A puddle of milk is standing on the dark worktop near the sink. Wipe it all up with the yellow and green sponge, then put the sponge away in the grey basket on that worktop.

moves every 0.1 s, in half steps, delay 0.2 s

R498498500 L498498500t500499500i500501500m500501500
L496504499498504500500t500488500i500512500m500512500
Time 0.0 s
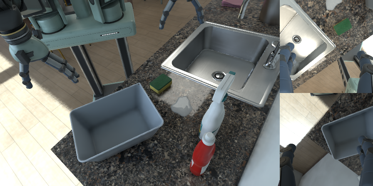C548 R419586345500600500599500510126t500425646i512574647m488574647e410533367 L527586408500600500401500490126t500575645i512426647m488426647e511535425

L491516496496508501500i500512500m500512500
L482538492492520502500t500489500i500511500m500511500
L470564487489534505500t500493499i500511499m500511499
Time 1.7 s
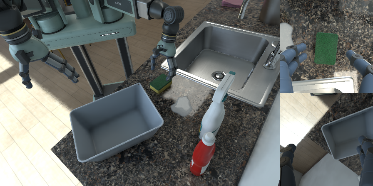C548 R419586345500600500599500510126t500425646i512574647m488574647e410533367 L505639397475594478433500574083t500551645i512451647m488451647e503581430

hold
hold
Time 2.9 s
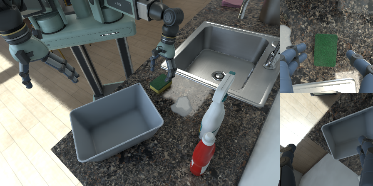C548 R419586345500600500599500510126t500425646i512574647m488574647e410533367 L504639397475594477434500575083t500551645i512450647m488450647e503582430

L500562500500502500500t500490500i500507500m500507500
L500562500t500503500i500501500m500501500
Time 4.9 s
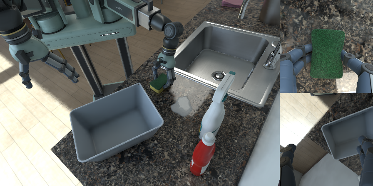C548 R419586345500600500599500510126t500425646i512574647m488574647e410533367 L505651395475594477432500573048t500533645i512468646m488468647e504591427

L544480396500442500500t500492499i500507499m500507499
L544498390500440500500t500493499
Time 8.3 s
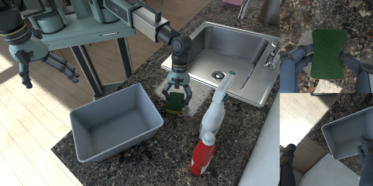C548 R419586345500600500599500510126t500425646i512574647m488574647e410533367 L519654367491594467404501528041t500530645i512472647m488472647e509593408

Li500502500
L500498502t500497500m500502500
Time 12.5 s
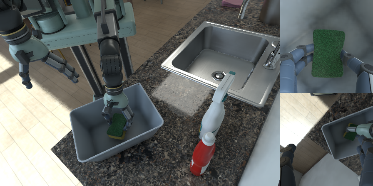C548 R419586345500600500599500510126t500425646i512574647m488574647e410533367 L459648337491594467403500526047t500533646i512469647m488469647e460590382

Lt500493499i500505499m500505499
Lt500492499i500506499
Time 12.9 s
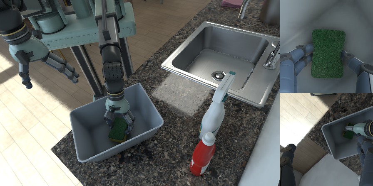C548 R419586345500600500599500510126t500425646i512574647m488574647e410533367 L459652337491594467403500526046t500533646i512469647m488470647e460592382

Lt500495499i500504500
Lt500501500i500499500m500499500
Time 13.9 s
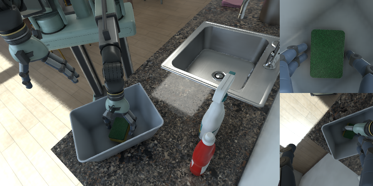C548 R419586345500600500599500510126t500425646i512574647m488574647e410533367 L459652337491594467403500525081t500550646i512452646m488451646e460592382

L500472502
L501444504
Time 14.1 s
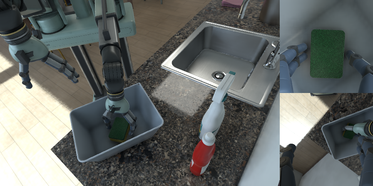C548 R419586345500600500599500510126t500425646i512574647m488574647e410533367 L459652337491594467403500526081t500549646i512452647m488452647e460592382

L502418508
L503392512
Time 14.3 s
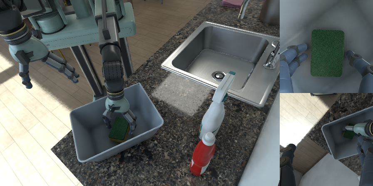C548 R419586345500600500599500510126t500425646i512574647m488574647e410533367 L459650338491594467403500526080t500549646i512452647m488452647e460589382

L504378517
L507372527
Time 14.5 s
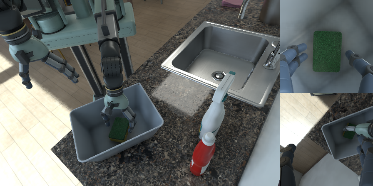C548 R419586345500600500599500510126t500425646i512574647m488574647e410533367 L459643338491594467403500525080t500549646i512452647m488452647e460583383

L507372535
L509382543
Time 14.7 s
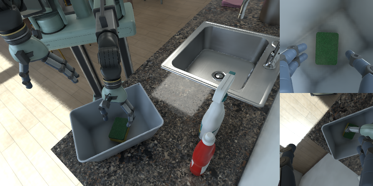C548 R419586345500600500599500510126t500425646i512574647m488574647e410533367 L459633339491594467403500525080t500549646i512452647m488452647e461574385

L510396547
L508420541
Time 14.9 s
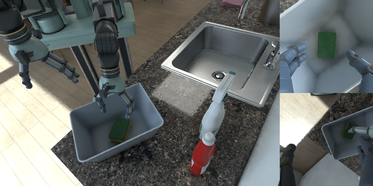C548 R419586345500600500599500510126t500425646i512574647m488574647e410533367 L460623342491594467403500525080t500549646i512452647m488452647e461566388

L508444531
L504468517
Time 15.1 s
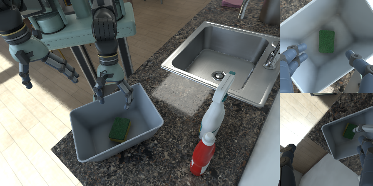C548 R419586345500600500599500510126t500425646i512574647m488574647e410533367 L461614346491594467403500525080t500549646i512452647m488452647e462560391

hold
hold
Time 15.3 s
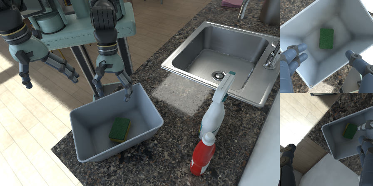C548 R419586345500600500599500510126t500425646i512574647m488574647e410533367 L462610349491594467403500525080t500549646i512452647m488452647e462558393

hold
hold
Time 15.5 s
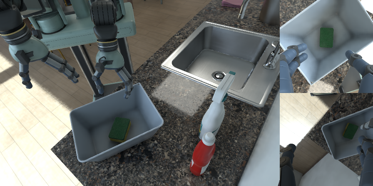C548 R419586345500600500599500510126t500425646i512574647m488574647e410533367 L462609349491594467403500525080t500549646i512452647m488452647e462557393

hold
hold
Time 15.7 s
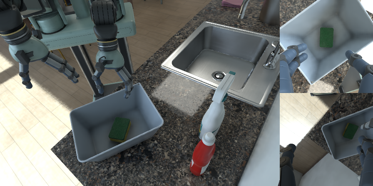C548 R419586345500600500599500510126t500425646i512574647m488574647e410533367 L462609349491594467403500525080t500549646i512452647m488452647e462557393

hold
hold
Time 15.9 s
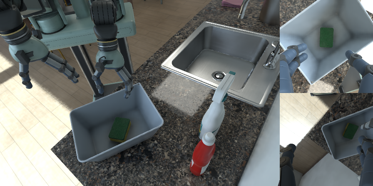C548 R419586345500600500599500510126t500425646i512574647m488574647e410533367 L462609349491594467403500525080t500549646i512452647m488452647e462557393

hold
hold
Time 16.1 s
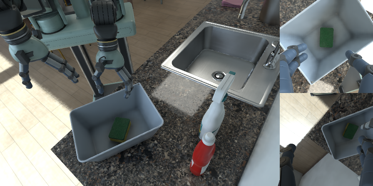C548 R419586345500600500599500510126t500425646i512574647m488574647e410533367 L462609349491594467403500525080t500549646i512452647m488452647e462557393

hold
hold
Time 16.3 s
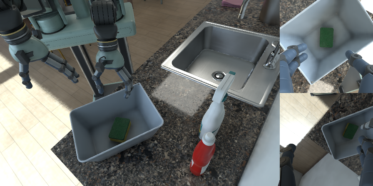C548 R419586345500600500599500510126t500425646i512574647m488574647e410533367 L462609349491594467403500525080t500549646i512452647m488452647e462557393

hold
hold
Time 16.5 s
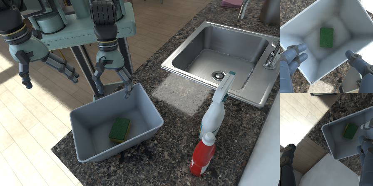C548 R419586345500600500599500510126t500425646i512574647m488574647e410533367 L462609349491594467403500525080t500549646i512452647m488452647e462557393

hold
hold
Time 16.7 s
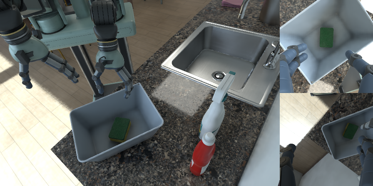C548 R419586345500600500599500510126t500425646i512574647m488574647e410533367 L462609349491594467403500525080t500549646i512452647m488452647e462557393

hold
hold
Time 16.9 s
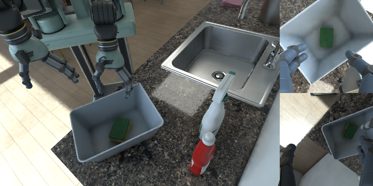C548 R419586345500600500599500510126t500425646i512574647m488574647e410533367 L462609349491594467403500525080t500549646i512452647m488452647e462557393

done
